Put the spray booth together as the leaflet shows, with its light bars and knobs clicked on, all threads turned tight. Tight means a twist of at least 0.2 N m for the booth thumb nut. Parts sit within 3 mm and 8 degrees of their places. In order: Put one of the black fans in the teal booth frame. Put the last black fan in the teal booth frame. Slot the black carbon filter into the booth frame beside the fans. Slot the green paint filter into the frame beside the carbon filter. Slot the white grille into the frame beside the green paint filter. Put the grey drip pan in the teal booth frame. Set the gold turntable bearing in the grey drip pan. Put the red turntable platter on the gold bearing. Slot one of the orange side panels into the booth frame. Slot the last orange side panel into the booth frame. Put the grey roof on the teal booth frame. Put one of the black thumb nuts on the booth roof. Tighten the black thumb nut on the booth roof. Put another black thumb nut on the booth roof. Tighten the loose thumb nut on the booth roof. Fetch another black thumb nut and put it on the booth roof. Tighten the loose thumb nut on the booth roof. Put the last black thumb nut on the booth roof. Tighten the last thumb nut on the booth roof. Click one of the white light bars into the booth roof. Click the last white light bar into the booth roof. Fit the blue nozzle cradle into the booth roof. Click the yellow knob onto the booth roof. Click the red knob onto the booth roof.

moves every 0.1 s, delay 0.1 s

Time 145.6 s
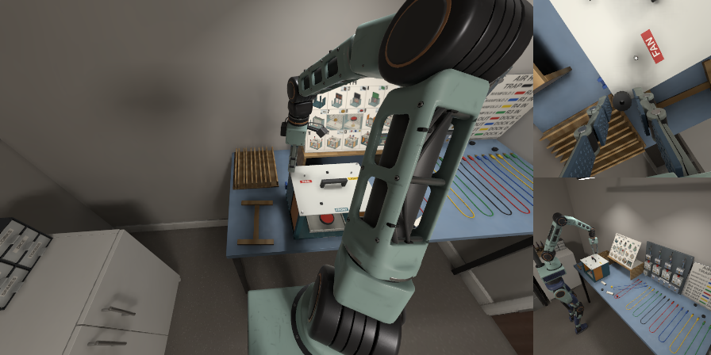C548 R524626382500600500491500400035e546513309 E495549

R501500500500448500500
R500500500500448500500e516506503
R500500500500447500500
R501501500500448500500
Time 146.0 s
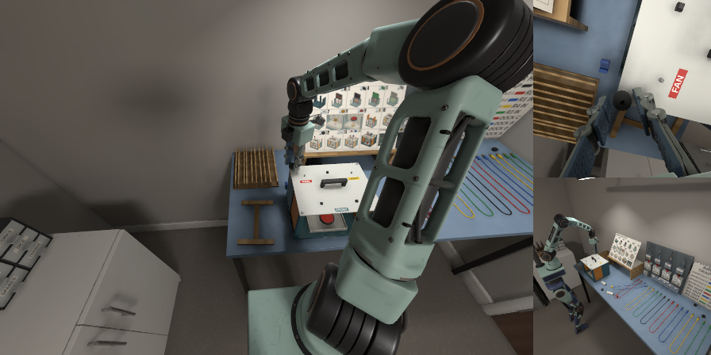C548 R524626382500600500566500425035e553515310 E495549

R499500500500448500500e518510504
R499500500500448501500
R501500500500448501500
R500500500500448500500
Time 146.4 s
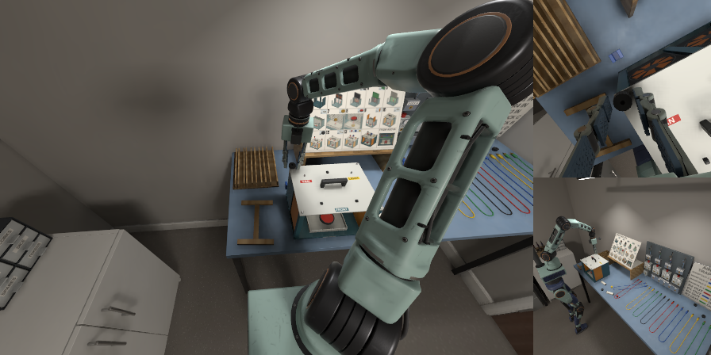C548 R524626382500600501600500494035e560519311 E495549

R500500500500447500500e518513506
R500500500500448500500
R501501500500448500500e518516506
R499501500500448500500
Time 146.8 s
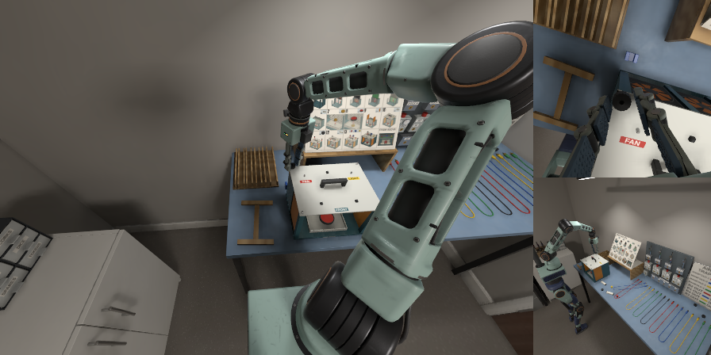C548 R524626382500600500574500568035e568524313 E495549

R500500500500447500500e517517506
R500500500500447500500
R500500500500447500500
R500500500500448500500e515518506
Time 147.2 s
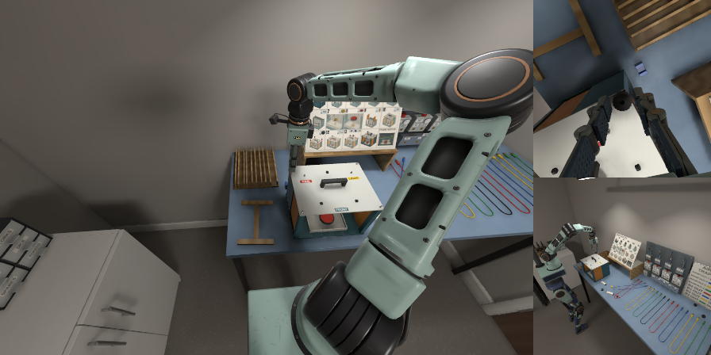C548 R524626382500600500503500600035e575531315 E495549

R500500500500447500500
R501501501500448500500
R500501500500447500500e512519506
R499500500500447500500
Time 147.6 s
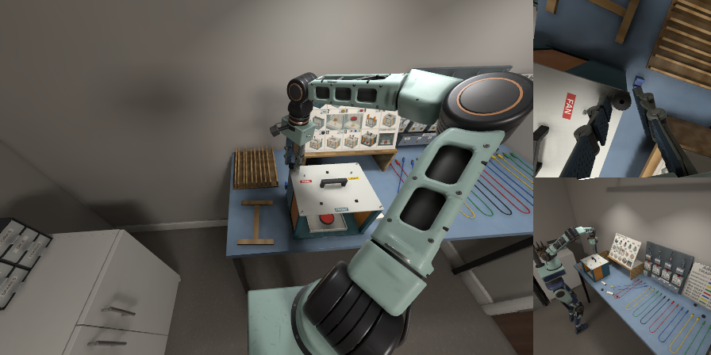C548 R524626382500600500430500571035e581538318 E495549

R500500500500451500500
R500500500500470500500e506511502
R500500500500490500500
hold
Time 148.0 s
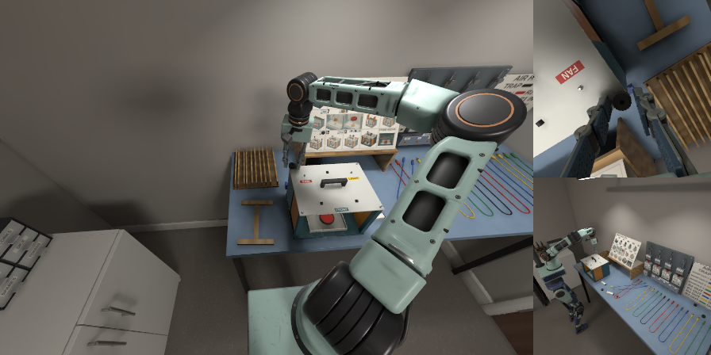C548 R524626382500600500402500522035e585545320 E495549

R500500500
R500500500500500500478
R500500500500501500500
R500500500500505500500
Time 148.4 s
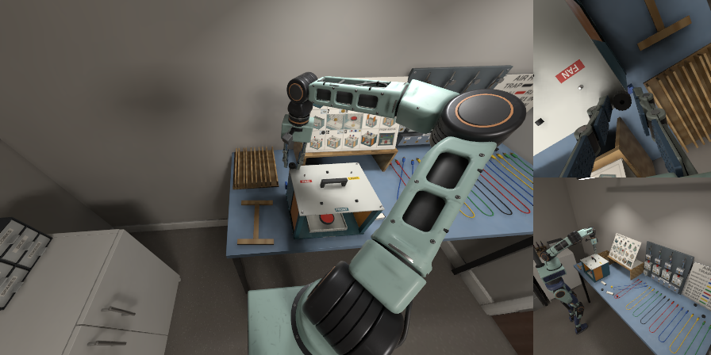C548 R524626382500600500402500522031e585545320 E495549

R500500500500523500500
R500500500500541500500e493486496
R500500500500550500500
R499500500500552500500e490483495
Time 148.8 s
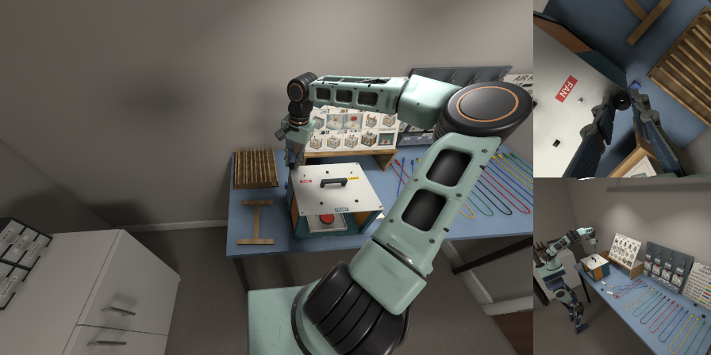C548 R524626382500600500421500561024e583542319 E495549

R499500500500552499500
R499500500500553499500
R499501500500553500500e486484495
R499501500500553500500
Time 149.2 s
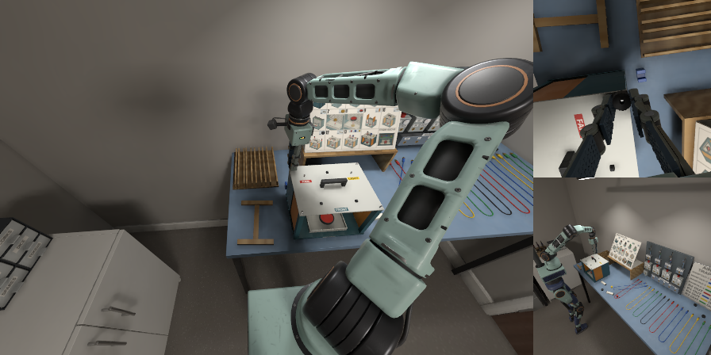C548 R524626382500600500489500599023e578534316 E495549

R500501500500553500500e485485496
R499501500500552500500
R500501500499552500500
R500501500499552500500e483487497
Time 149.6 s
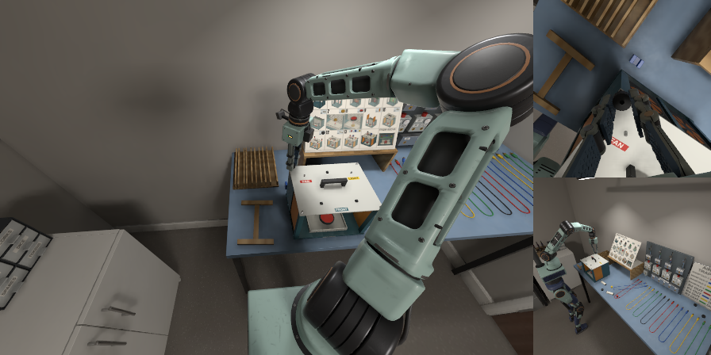C548 R524626382500600501564500577023e571527314 E495549

R500501500499553500500
R500501500499553500500e483489497
R500501501499553500500
R500501501500553500500e483491498
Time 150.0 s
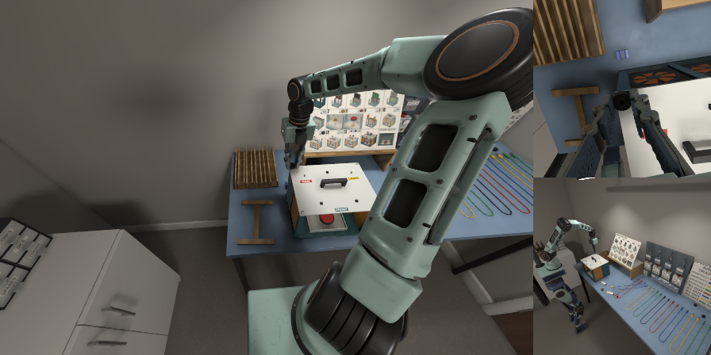C548 R524626382499600500600500508023e564521312 E495549

R500501500500553499500
R500501500500553499500
R500501500500552499500e484493498
R500501500500553499500
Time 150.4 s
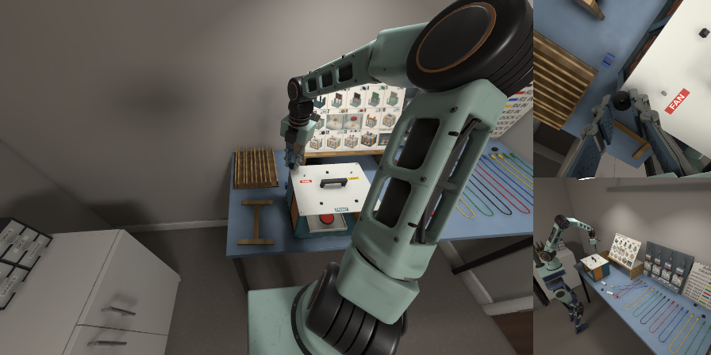C548 R524626382499600500575501434023e556516310 E495549

R500501500499553499500
R500501500499552499500
R500501500500553499500e486496499
R500501500500553499500
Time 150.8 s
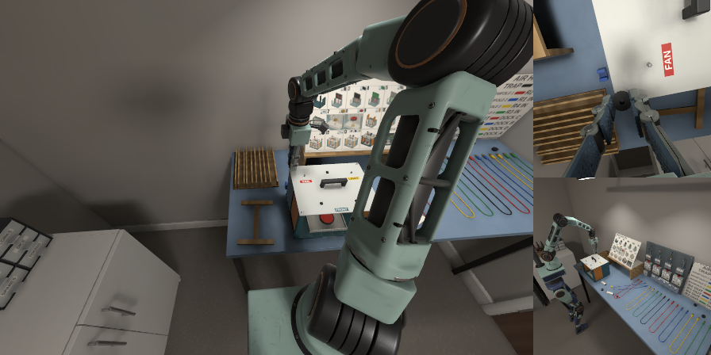C548 R524626382499600500504500400023e549514309 E495549

R500501500499553500500
R500501500499552500500
R500501500499552499500
R500501500499549499500
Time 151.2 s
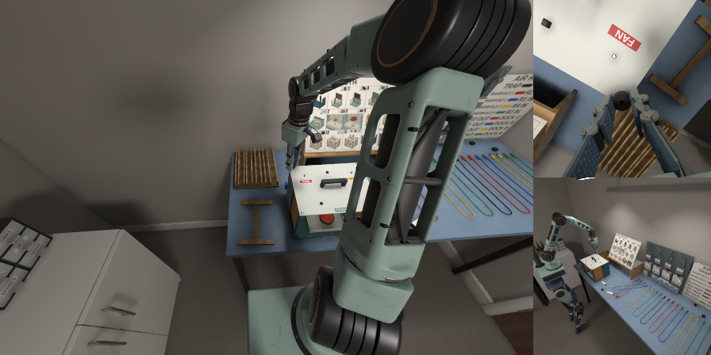C548 R524627382499600501431500427023e543512309 E495549

R500501500499531500500
R500501500500511500500
hold
hold
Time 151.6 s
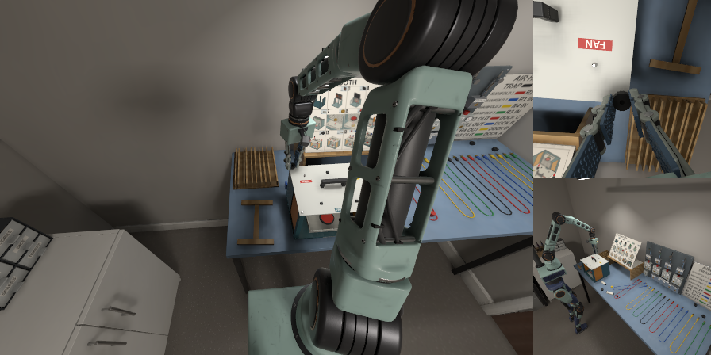C548 R524627382500600500409500458023e539511308 E495549

R500501500500499500512
R500501500500494500500
R500500500500477500500
R500500500500459500500
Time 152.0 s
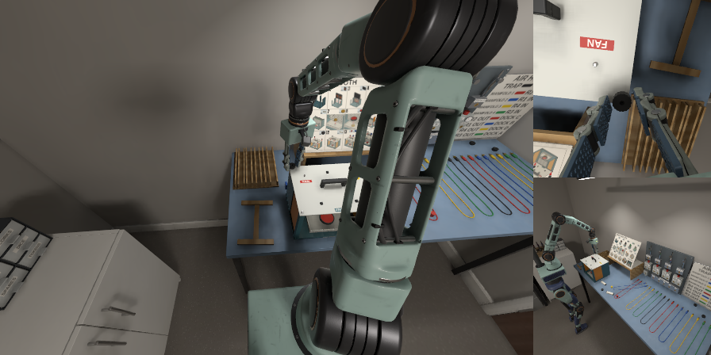C548 R524627382500600500413500451035e539511308 E495549

R501500500500450500500e513503502
R500500500500447500500
R500500500500447500500
R500500500500448500500e515504502
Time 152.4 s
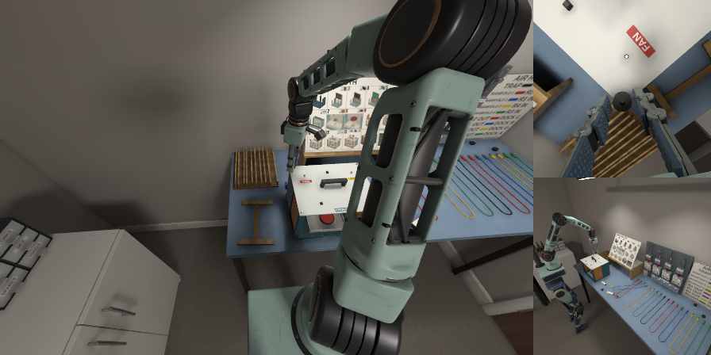C548 R524627382500600500470500405035e543512309 E495549

R500500500500448501500
R500500500500447501500
R500500500500447500500
R500500500500448500500e517507503
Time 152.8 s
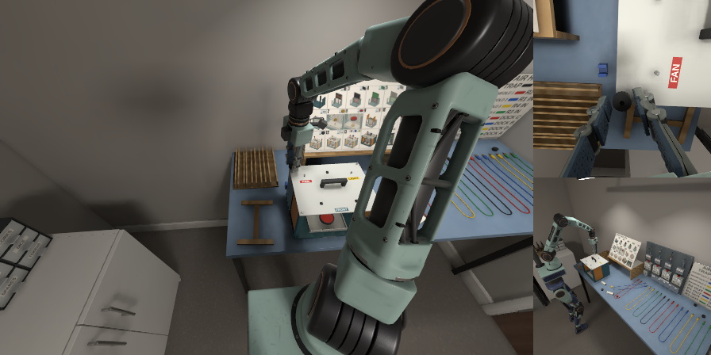C548 R524627382500600500548500412035e550514309 E495549

R500500500500448500500
R501500501500448500500
R500500500500448500500e518509504
R500500500500448500500
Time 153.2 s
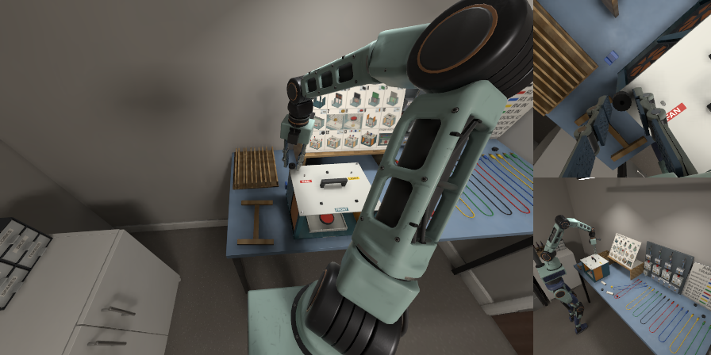C548 R524627382500600500596500472035e557517311 E495549

R500501500500447500500
R499501500500447500500e518513505
R500500500499448500500
R501500500499447500500
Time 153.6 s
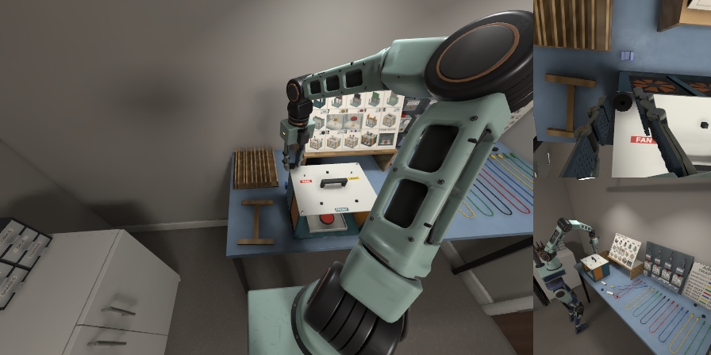C548 R524627382500600500587500550035e565521312 E495549

R500500500500447500500e518514505
R499500500500448501500
R500500500500449501500
R500501500500447500500e516517505
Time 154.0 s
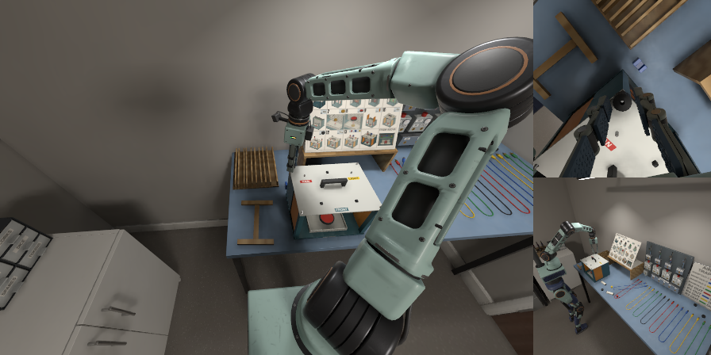C548 R524627382500600500525500597035e572528314 E495549

R500501500500448500500
R500500501500448500500e515518506
R500500500501447500500
R500500500500448500500
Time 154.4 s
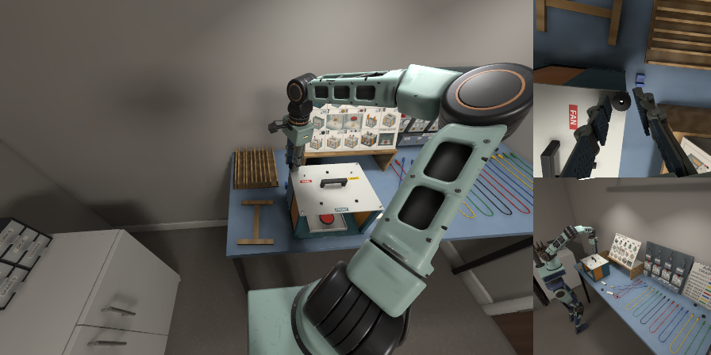C548 R524627382500600500448500585035e579535317 E495549

R500500500500448500500e511519506
R500501500500451500500
R500501500500470500500
R500500500500490500500
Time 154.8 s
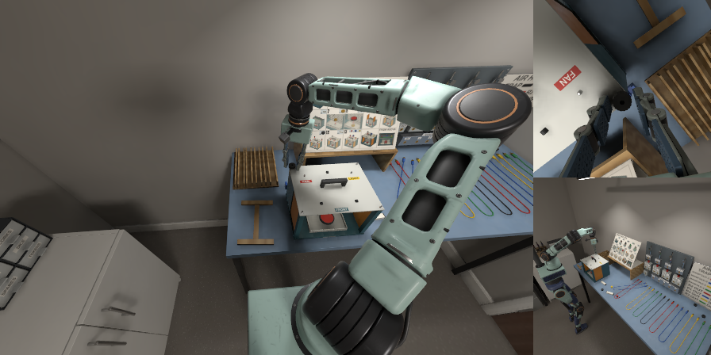C548 R524627382500600500404500528035e584543319 E495549

hold
R500500500500500500500
hold
R500500500500500500478
R500500500500501500500
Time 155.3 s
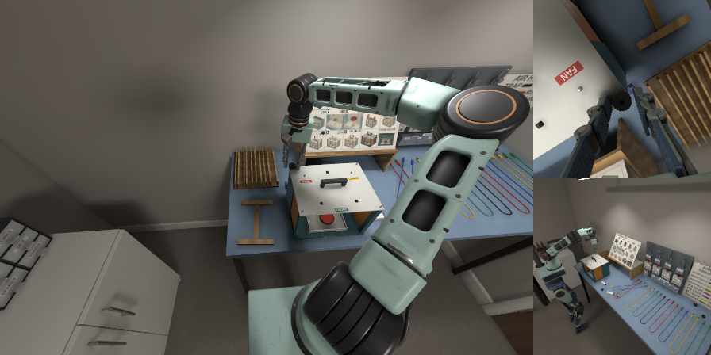C548 R524627382500600500403500525035e584543319 E495549

R500500500500505500500
R500500500500523500500e497494498
R500500500500541500500
R500500500500550500500e490484495
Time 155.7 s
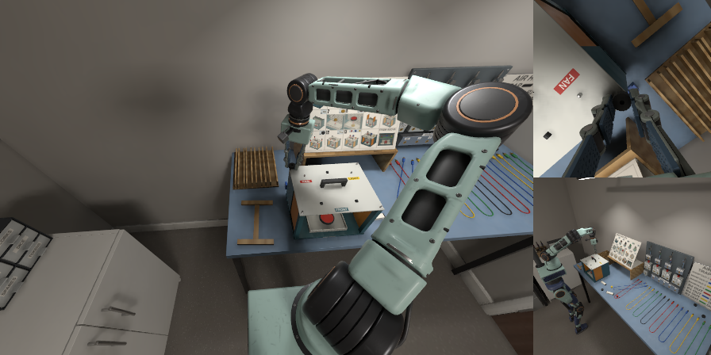C548 R524627382500600500412500547024e584542319 E495549

R500500500500553500500
R499500500500552500500
R499500500500552500500e486483496
R499500500500553499500
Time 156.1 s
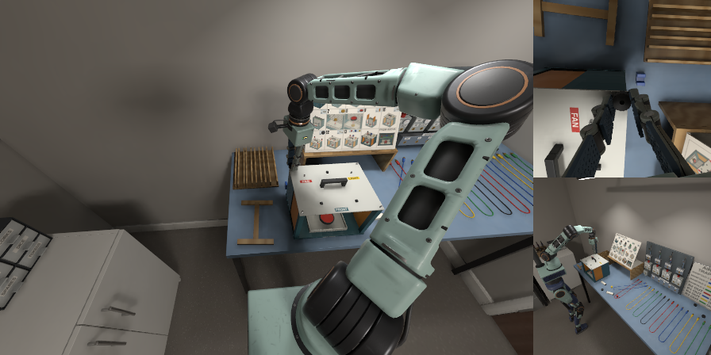C548 R524627382500600500471499596024e578534316 E495549

R499500500499553500500e484484496
R499500500499553500500
R499500500500553500500e484486496
R499500500500553499500
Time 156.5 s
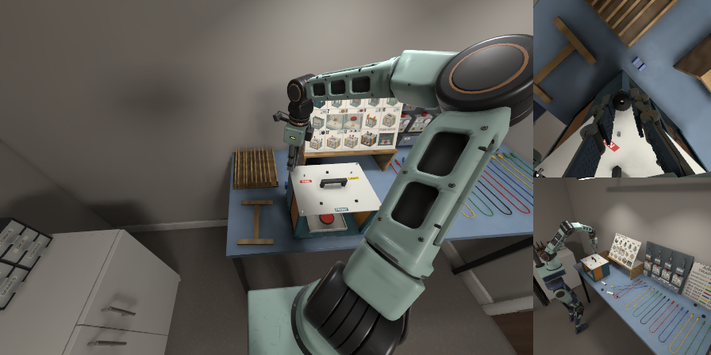C548 R524627382500600500550500587024e571527314 E495549

R500500500500552500500
R500500500500553500500e483488497
R500500500500553500500
R500500500499552500500
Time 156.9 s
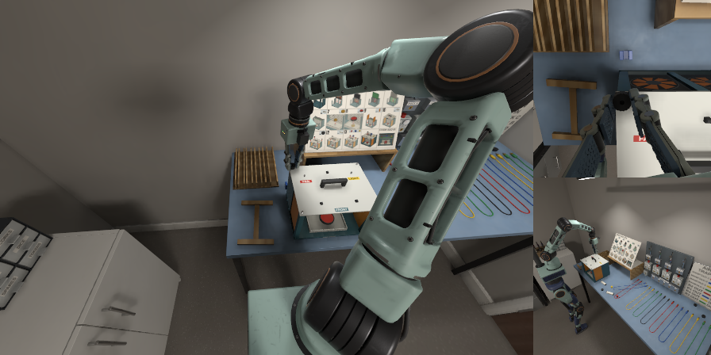C548 R524627382500600501597500524023e564521312 E495549

R500501500499552500500
R500501500500553500500e484493497
R500501500500553499500
R500501500500552499500
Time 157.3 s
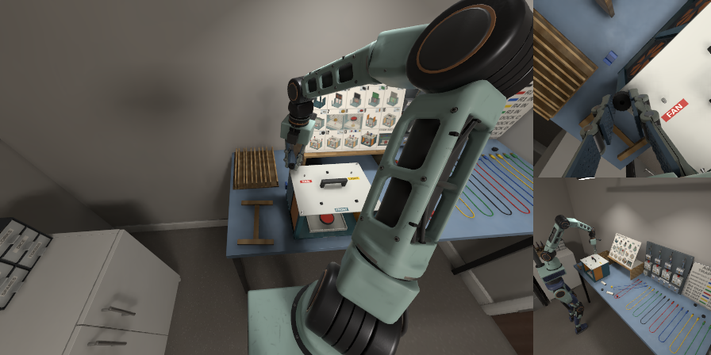C548 R524627382500600500585500448023e556517311 E495549

R500501500500553499500e485494498
R500501500500553499500
R500501500500552500500
R500501500500552500500
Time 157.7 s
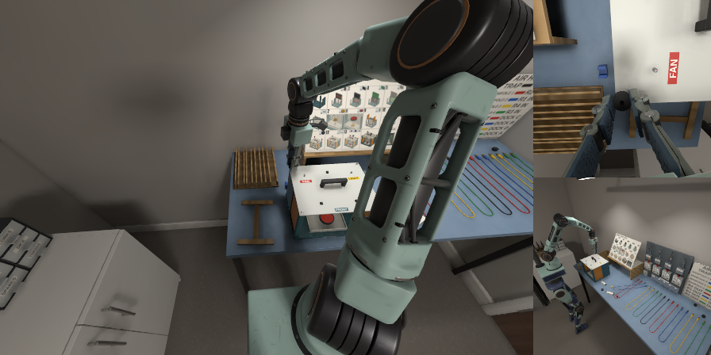C548 R524627382500600500521501402023e549514310 E495549

R500501500499553499500e487497500
R500501500499552499500
R500501500499552499500
R500501500499553500500
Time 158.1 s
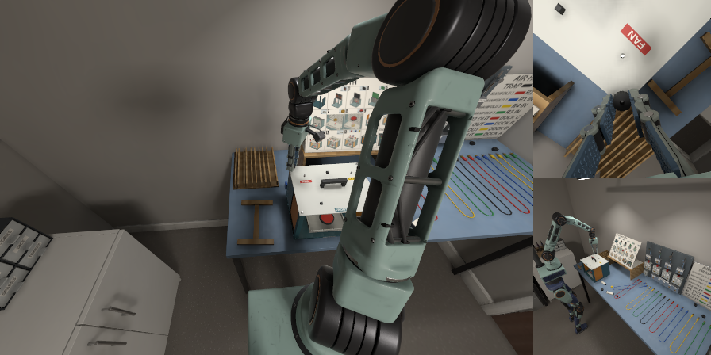C548 R524627382500600501445500416023e543512309 E495549

R500501500499550500500
R500501500499530500500
R500501500499510500500
hold
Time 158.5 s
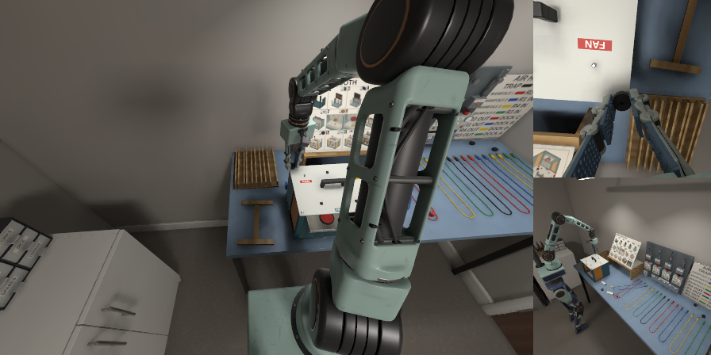C548 R524627382500600501408500460023e538511308 E495549

R500501500500500500500
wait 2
R500501500500499500512
R500501500500495500500
R500501500500477500500
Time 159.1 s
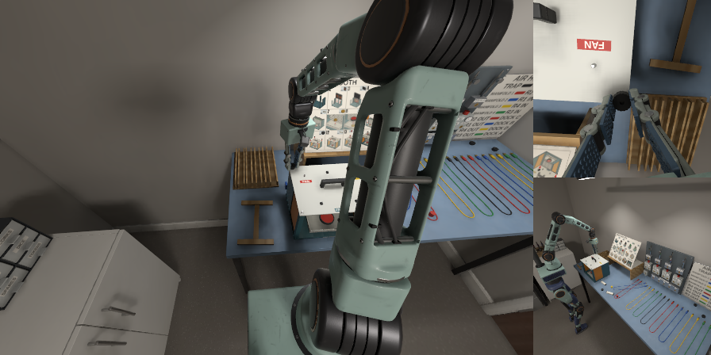C548 R524627382500600500409500459026e538511308 E495549

R500500500500459500500
R500499500500450500500
R500500500500448500500e515503502
R500500500500447500500
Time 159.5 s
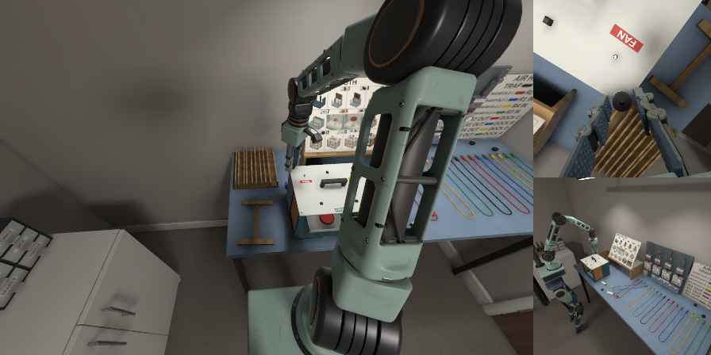C548 R524627382500600500449500414035e541512309 E495549

R501500500500447500500
R500500500500448501500
R500500500499448501500e516506503
R500500501500448500500
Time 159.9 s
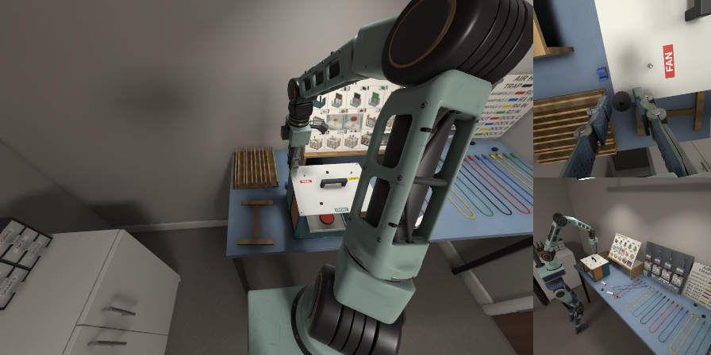C548 R524627382500600500527500404035e547513309 E495549

R500500500500448500500
R499500499500447500500e517506503
R500500500500447500500
R501501501500448500500
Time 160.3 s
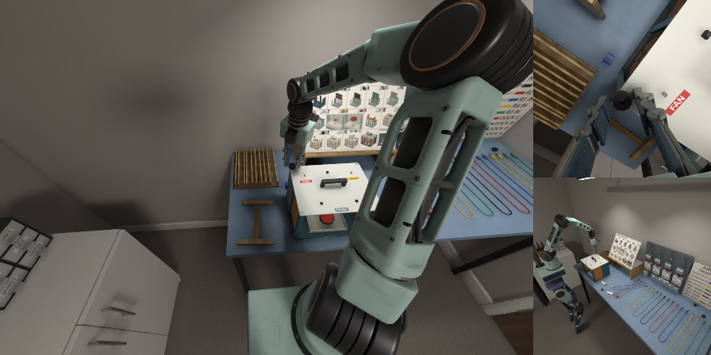C548 R524627382500600500588500452035e554516310 E495549

R500501500500447500500e518510504
R500500500500448501500
R500500500500448501500
R500500500500447500500
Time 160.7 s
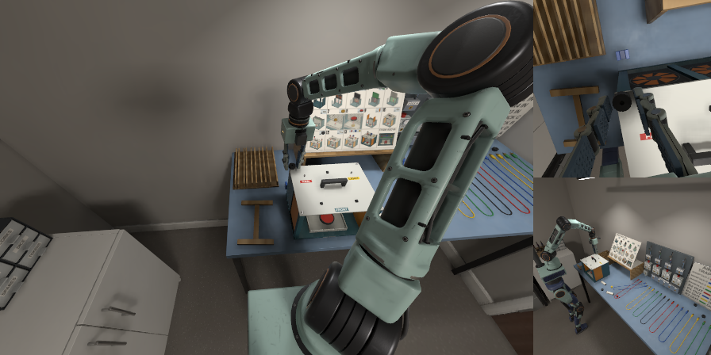C548 R524627382500600500596500529035e561519312 E495549

R500500500500447500500e518514505
R500500500500448500500
R500500500500448500500e518516506
R499500500500448500500
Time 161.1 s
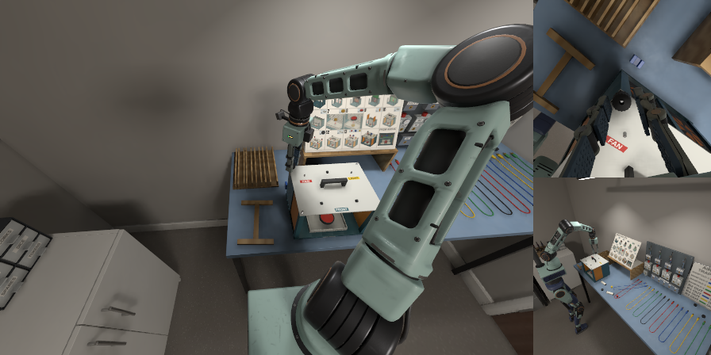C548 R524627382500600500546500589035e569524313 E495549

R500501500500447500500
R500501500500448500500e516517506
R500500500500448500500
R500500500500447500500
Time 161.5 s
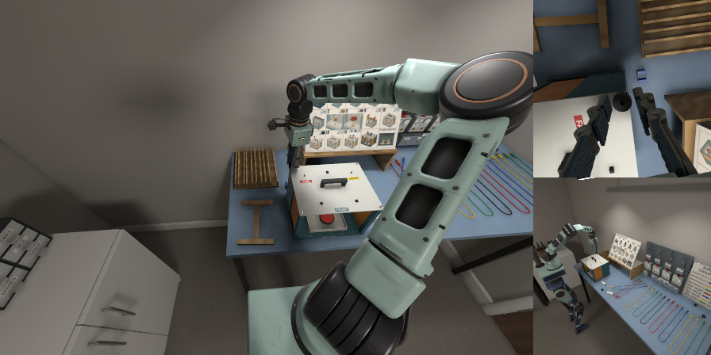C548 R524627382500600500468500595035e576532316 E495549

R500500500500448500500e514519506
R500500500500448500500
R500500500500452500500
R499500500500470500500
